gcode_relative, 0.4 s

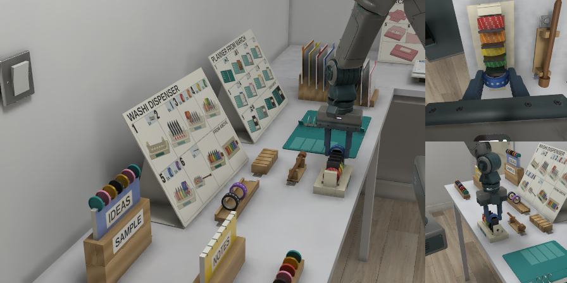R 366 -149 858, 0 -1 -100, 98 -18 0, 41. Camera 428 1382 1515, 16 -91 -38, -98 -17 -1

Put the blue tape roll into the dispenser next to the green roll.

G91 G1 X-0.7 Y-0.2 Z-26.2 A0.0 B0.0 C0.0 S1.0
